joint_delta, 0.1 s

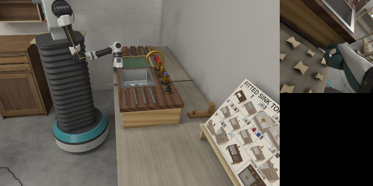R joints 3 6 96 -26 -108 102, 343 -362 56, 2 7 -100, -33 -94 -7, 0, tips 33 78 95, 29 110 121, 5 40 64, -10 38 58, -22 38 55. Torso joints 444. Base. Camera -177 -1703 786, 39 75 -54, 89 -46 1

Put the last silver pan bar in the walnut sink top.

R437485570460486491500t500500500i501500500m500500500r500500500l500500501
